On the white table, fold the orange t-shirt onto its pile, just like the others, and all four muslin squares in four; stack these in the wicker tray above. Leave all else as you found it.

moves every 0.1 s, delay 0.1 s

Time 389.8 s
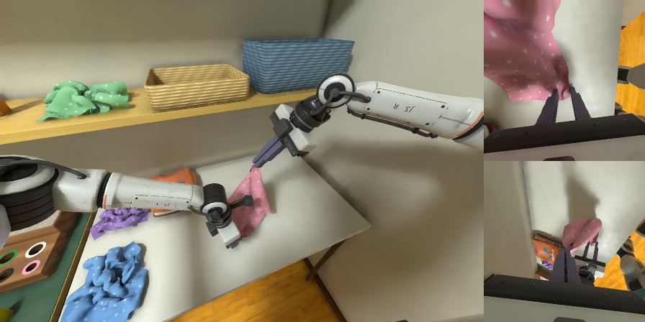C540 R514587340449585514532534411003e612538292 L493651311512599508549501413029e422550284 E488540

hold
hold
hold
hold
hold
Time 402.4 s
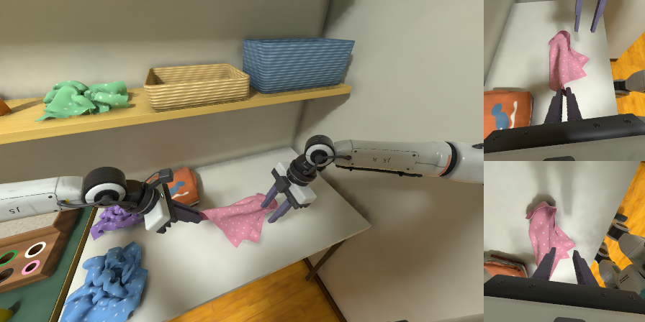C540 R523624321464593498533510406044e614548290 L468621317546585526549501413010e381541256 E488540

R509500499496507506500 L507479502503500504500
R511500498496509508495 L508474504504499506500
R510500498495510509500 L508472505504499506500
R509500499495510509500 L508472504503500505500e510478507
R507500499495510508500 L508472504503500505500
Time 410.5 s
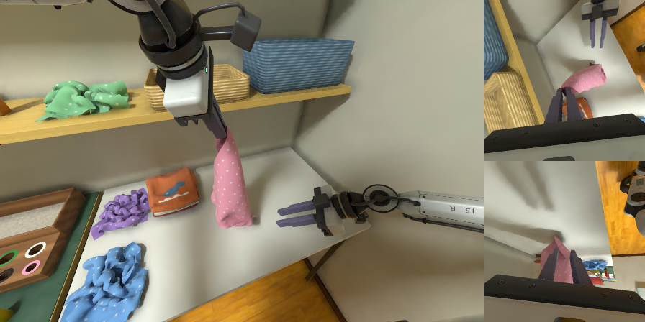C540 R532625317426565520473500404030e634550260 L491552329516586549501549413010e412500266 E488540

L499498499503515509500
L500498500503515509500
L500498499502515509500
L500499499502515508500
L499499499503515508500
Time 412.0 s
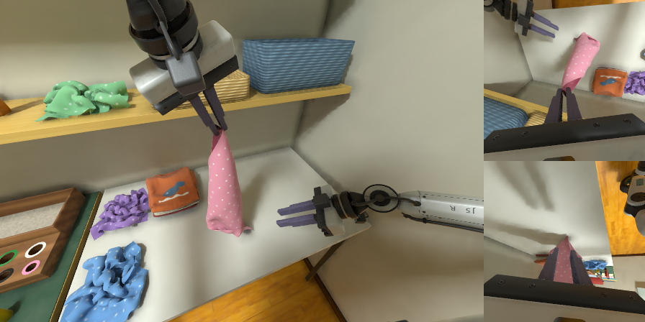C540 R532625317426565520473500404030e634550260 L490549327516586548415537462010e411502267 E488540

L499499499503515509500
L499499499502515508500
L499499499502515508500
L500499500503515509500
L500500499503515509500
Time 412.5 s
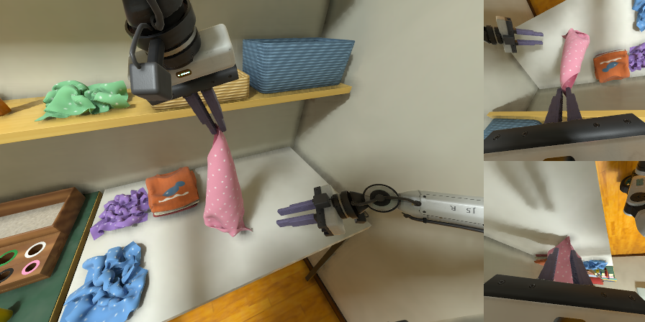C540 R532625317426565520473500404030e634550260 L490549327516586548404524488010e410502266 E488540

L500500499503515509500
L499499499503515509500
L499499499502515509500
L500500499502514508500
L500500500502511506500
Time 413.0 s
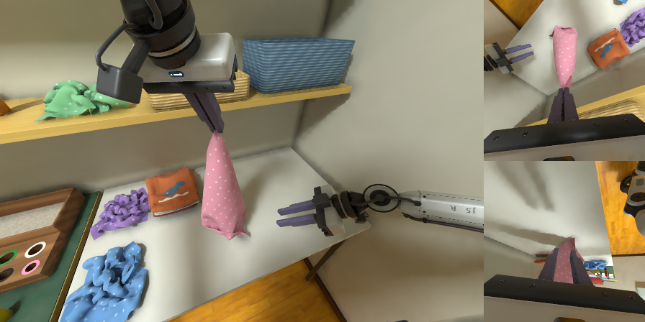C540 R532625317426565520473500404030e634550260 L489548326515586549402505521003e410503267 E488540

L500500500501508504500
L500500500501504502500
hold
hold
hold
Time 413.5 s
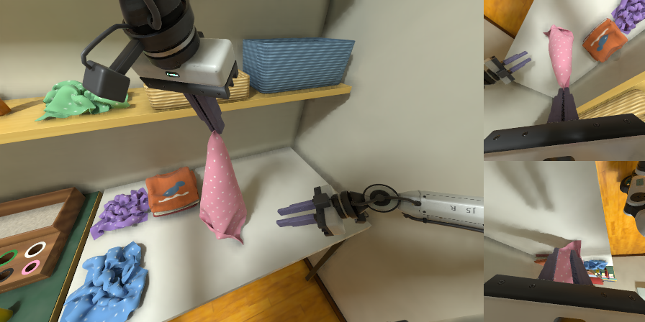C540 R532625317426565520473500404030e634550260 L490548326516586549406498534003e410504267 E488540

hold
hold
hold
hold
hold
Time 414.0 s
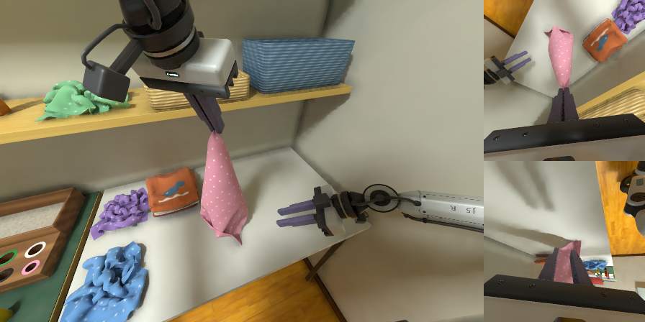C540 R532625317426565520473500404030e634550260 L490548326516586549406498533003e410504267 E488540

hold
hold
hold
hold
hold
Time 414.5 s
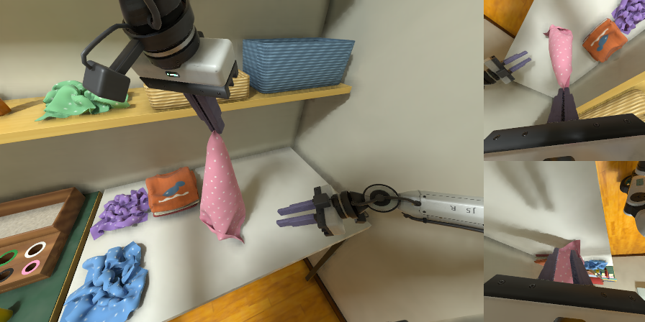C540 R532625317426565520473500404030e634550260 L490548326516586549406498533003e410504267 E488540

hold
hold
R499498503500499501500 L500499499500503501500
R497495506500498502500 L500498498500507502500
R495492509501496502500 L499498497501509502500
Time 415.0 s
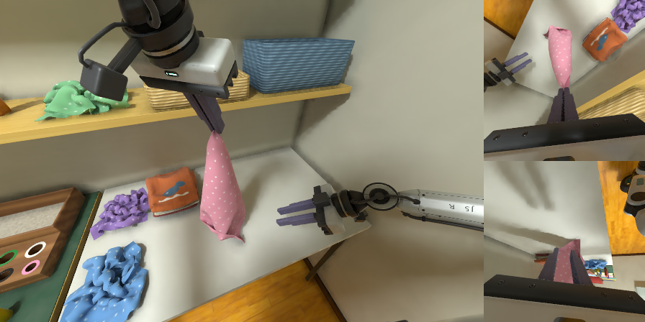C540 R532624318426564520474500403030e634550260 L490548326516586548407497537003e410504267 E488540

R493490511501495502500 L499497496502511503500
R492489513500495503500 L499496496502512503500e493500496
R493490513500495503500 L500497496501512503500
R493490513501495503500 L500497496501512503500
R493490512501495503500 L499497496501512503500
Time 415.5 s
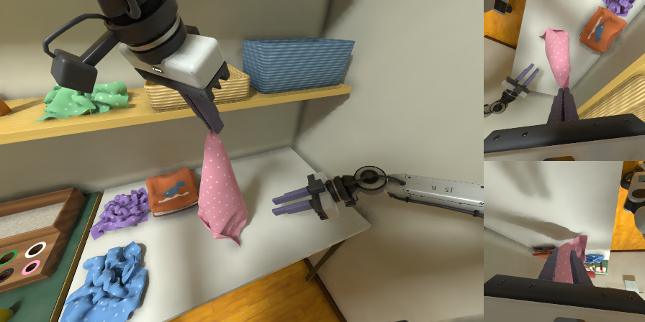C540 R528619325421560513484500401030e631552266 L489547324522586547417491556003e406505266 E488540

R494490512500496503500 L499497496501512503500
R494490513500496503500 L500497495501513503500
R494490513501495503500 L500497495501513503500
R494490512501495503500 L499497496502511503500
R495492509500497503500 L499498497501509502500
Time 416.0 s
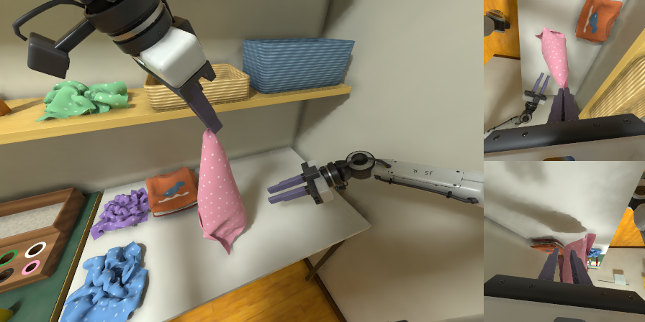C540 R525614331417556506492500400030e628554272 L489545322528586543432486572003e403508265 E488540

R496495506500498502500 L500499498500506501500
R498498504 L500499499500503501500
hold
hold
hold
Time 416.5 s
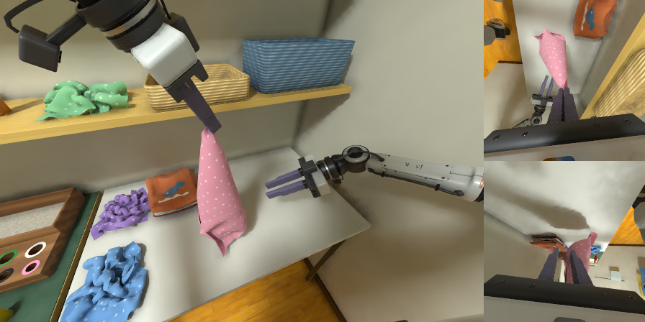C540 R524611334415553503496500400030e625555275 L489545321530586541440483578003e402509265 E488540

hold
hold
hold
hold
hold
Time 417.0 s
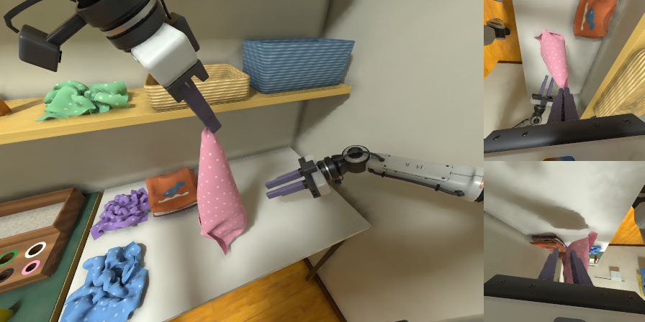C540 R524612334415553504496500400030e626555275 L489544321530586541440483578003e402508265 E488540

hold
hold
hold
hold
hold
R496501502500497500496
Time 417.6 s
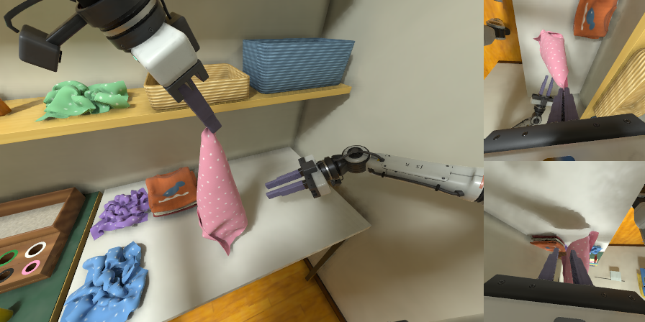C540 R524612334415553504496500400030e626555275 L489544321530586541440483578003e402508265 E488540

R492502504500494500500
R487502506500491500500
R484503508500489500506
R484503509500488500500
R484503509500488500500
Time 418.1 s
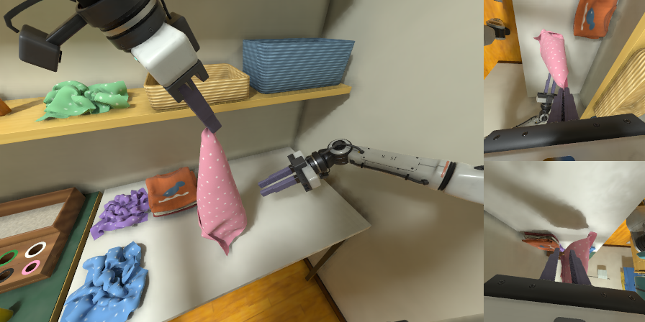C540 R518613337416553490511499401026e619558284 L489544321529586541440483578003e402508265 E488540

R483503508501488500500
R483504508501488500500
R484504509500488499500
R485503508500489499500
R488503506500492500500
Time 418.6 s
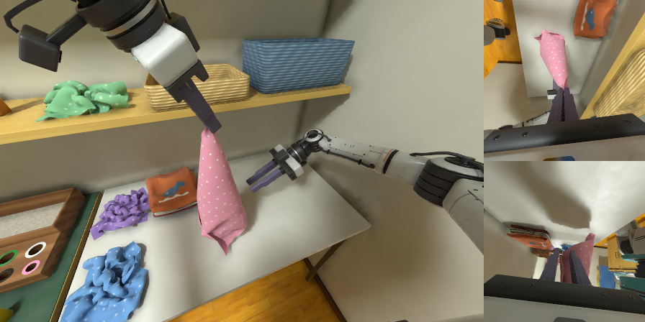C540 R509615342421553470535500406026e601562297 L489544321529586541440483578003e402508265 E488540

R492502504500494500500
hold
R499501501
hold
hold
R498499499500502502496
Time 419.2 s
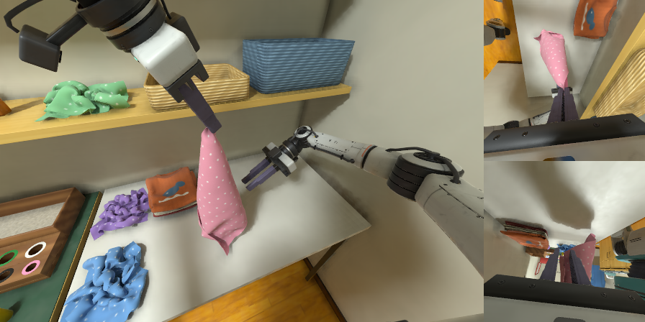C540 R506615344423553465542500409026e591563302 L489544321529586541440483578003e402508265 E488540

R496498498499503505500
R495498497497505507500
R493498496497506509500
R493498496497507509500
R492497496497507510500
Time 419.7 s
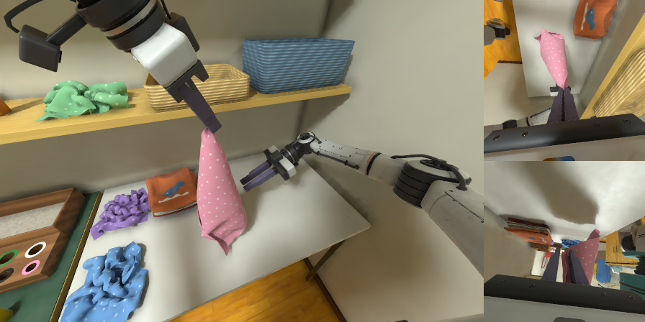C540 R504615343417546468536500407022e595566299 L489544321530586541440483578003e402508265 E488540

R493497496497507510500
R493497496497507510500
R493497496497507510500
R493497496497506509500
R495498497497505507500
